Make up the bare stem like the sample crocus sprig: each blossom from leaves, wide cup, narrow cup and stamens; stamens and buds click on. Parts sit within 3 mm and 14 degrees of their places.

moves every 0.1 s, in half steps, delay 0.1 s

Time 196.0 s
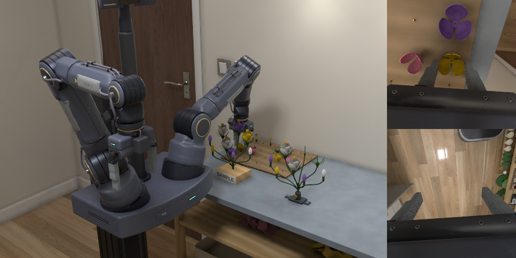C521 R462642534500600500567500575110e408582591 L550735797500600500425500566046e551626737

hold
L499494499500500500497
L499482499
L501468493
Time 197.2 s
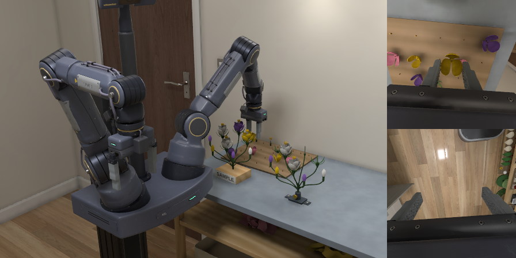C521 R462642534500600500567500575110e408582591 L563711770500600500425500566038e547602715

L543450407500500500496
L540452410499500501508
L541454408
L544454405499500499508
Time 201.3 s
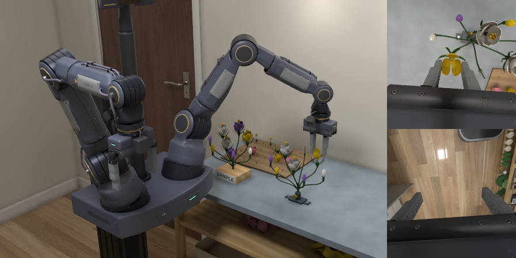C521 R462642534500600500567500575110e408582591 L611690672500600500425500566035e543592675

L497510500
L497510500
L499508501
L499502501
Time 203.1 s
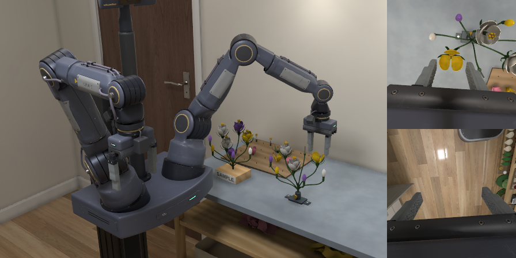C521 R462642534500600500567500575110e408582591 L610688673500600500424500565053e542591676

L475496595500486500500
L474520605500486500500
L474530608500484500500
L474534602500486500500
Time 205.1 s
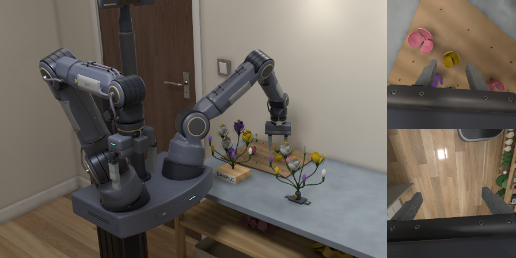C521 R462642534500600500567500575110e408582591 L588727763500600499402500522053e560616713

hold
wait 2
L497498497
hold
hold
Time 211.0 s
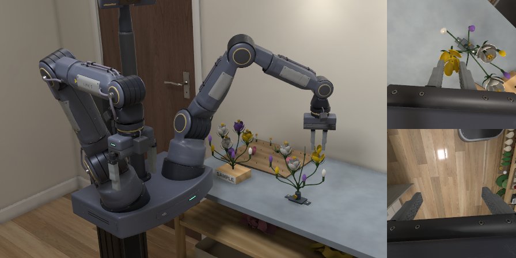C521 R461642534500600500567500575110e408582591 L610686671500600500402500519026e540592668

hold
hold
hold
L499500501498500496500
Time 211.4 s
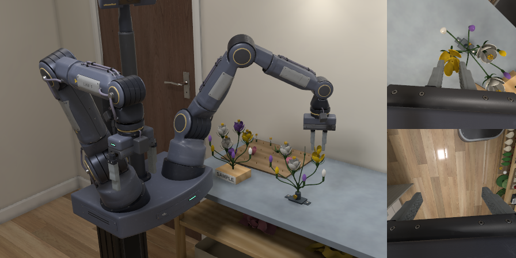C521 R462642534500600500567500575110e408582591 L610686671500600500402500519026e540592669

L499502501498500490500
L501502501499500486500
L501502501498500485500
L499504501498500487500
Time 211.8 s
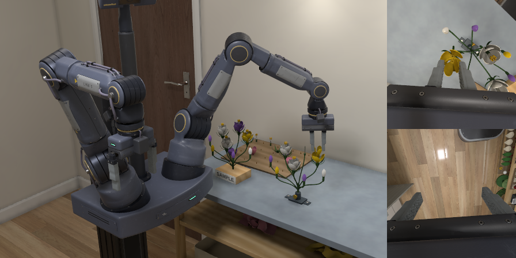C521 R461642534500600500567500575110e408582591 L610687671507600499402507519026e538590670

L499504501
L499506501
L499508501
L497510500
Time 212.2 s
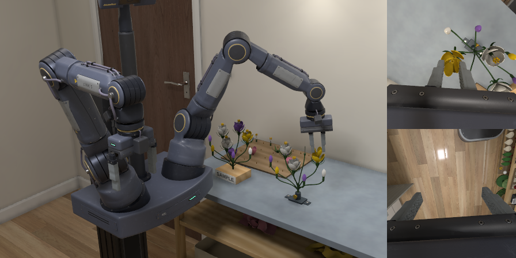C521 R462642534500600500567500575110e408582591 L610688671512599498403512519026e536589671

L496498502
hold
L499496501
hold
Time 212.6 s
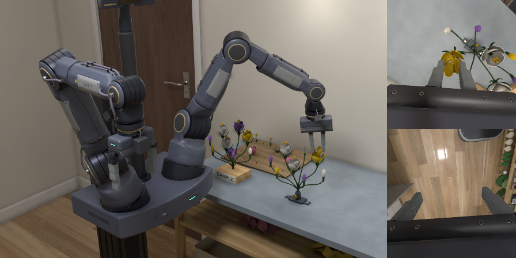C521 R462642534500600500567500575110e408582591 L610688671511599499403511519026e536589671

hold
hold
L499488501
L497478503
L497482503
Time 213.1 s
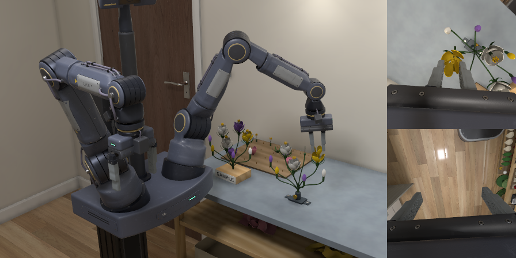C521 R462642534500600500567500575110e408582591 L610686671511599498403511519026e536589671

hold
hold
hold
L499500499
L500504497
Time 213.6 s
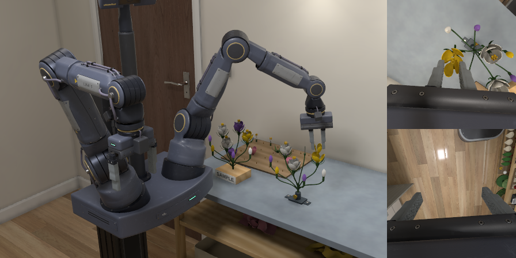C521 R462642534500600500567500575110e408582591 L610685671511599499402511519026e535588672

L500508497
L500508500
L500508500
L500508500
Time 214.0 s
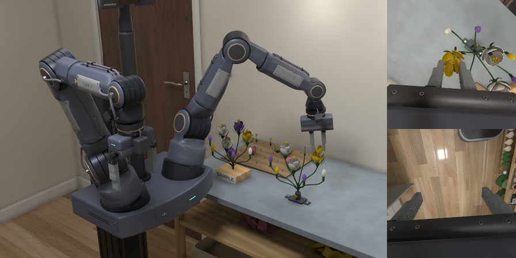C521 R462642534500600500567500575110e408582591 L610687671511599499403511519026e536589671

L499508501
L499508501
L497510500
L496512502
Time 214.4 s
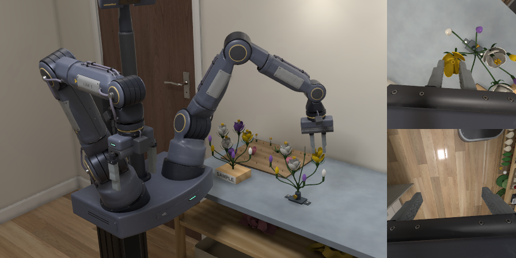C521 R461642534500600500567500575110e408582591 L611689671512599498403512519026e537589670

L499498501
L496496502
hold
hold
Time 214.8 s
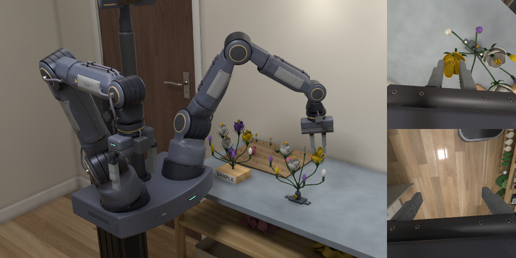C521 R462642534500600500567500575110e408582591 L611689671511599499402511519026e537590670

hold
hold
L499484501
L499474501
L496480502
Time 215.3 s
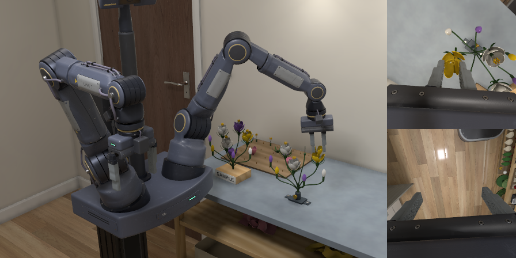C521 R462642534500600500567500575110e408582591 L611687671511599498403511519026e536589671

hold
L499498501
hold
L499500501
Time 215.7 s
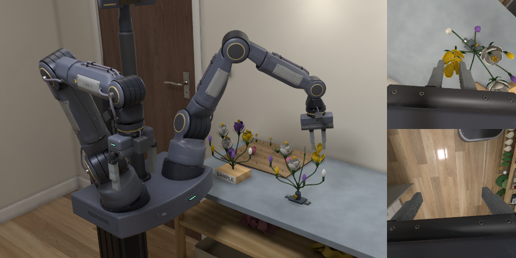C521 R462642534500600500567500575110e408582591 L610685671511599499402511519026e535588671

L497504500498500496500
L497506500497500489500
L499506501496500486500
L499506501497500489500
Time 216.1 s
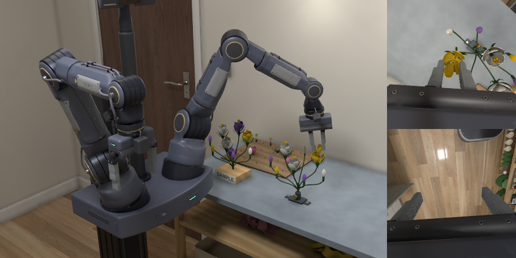C521 R462642534500600500567500575110e408582591 L610686670516599497403517519026e534588672

L499508501498500493500
L500508500
L500508500
L499510501
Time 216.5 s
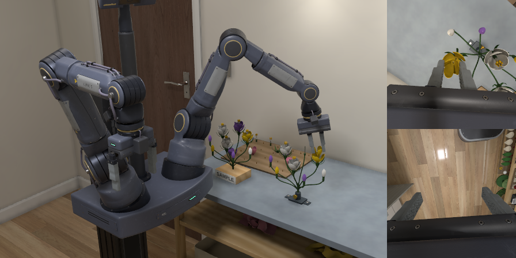C521 R461642534500600500567500575110e408582591 L611688670520598496404521519026e533587673

L497510503
L497506503
L499498501
hold
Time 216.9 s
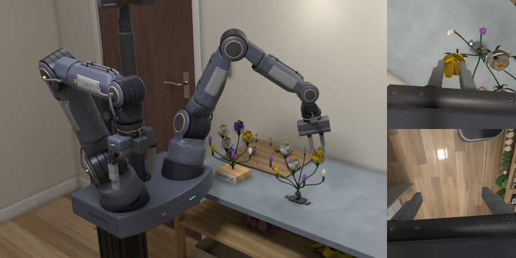C521 R461642534500600500567500575110e408582591 L611689671521598496404521519026e534587673

hold
hold
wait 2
L496484502
L496474502
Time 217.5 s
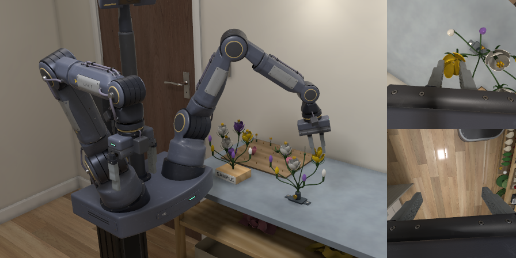C521 R462642534500600500567500575110e408582591 L611689671520598496404521519026e534587673

L499480501
hold
hold
hold
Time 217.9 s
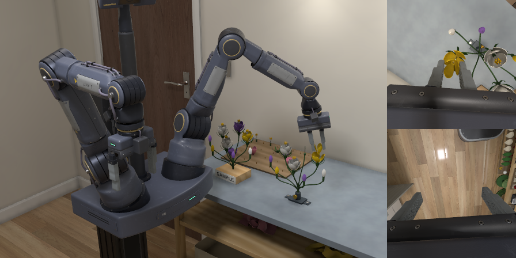C521 R461642534500600500567500575110e408582591 L611686671520598496404521519026e532586674

L497504503500500506500
L496510504501500508500
L496514502500500506500
L499512501
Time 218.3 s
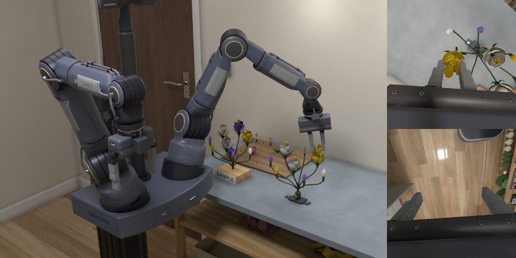C521 R462642534500600500567500575110e408582591 L610687671517599496403517519026e534587673

hold
hold
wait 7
L497502500
L497506500
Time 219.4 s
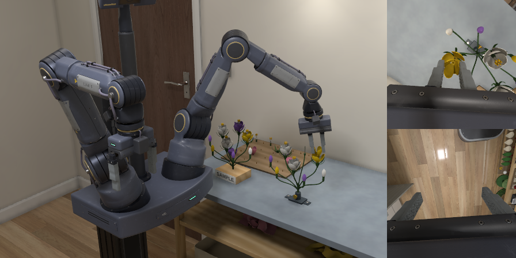C521 R462642534500600500567500575110e408582591 L610689671516599496403517519026e535588673

L499510501
L499508501
hold
hold
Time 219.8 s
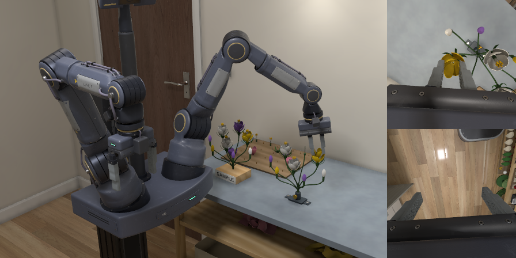C521 R462642534500600500567500575110e408582591 L610690671516599496403517519026e536588672

L497498500500500500519
hold
hold
hold
hold
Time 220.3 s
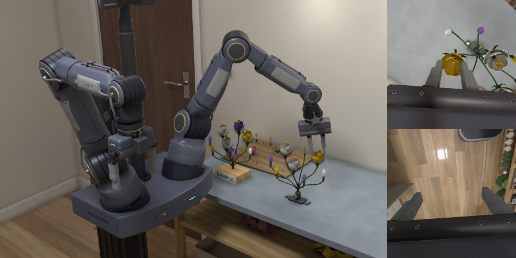C521 R462642534500600500567500575110e408582591 L610690671516599496403517519039e536588672

hold
L499498501
L499486501
L499468501
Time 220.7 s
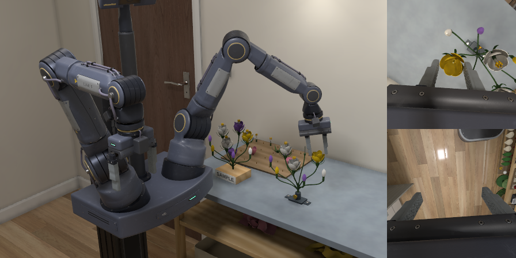C521 R462642534500600500567500575110e408582591 L610690671516599496403517519045e536588672

L493458523501500501500
L486454555503500503500
L479468583503500503500
L475490598503500503500
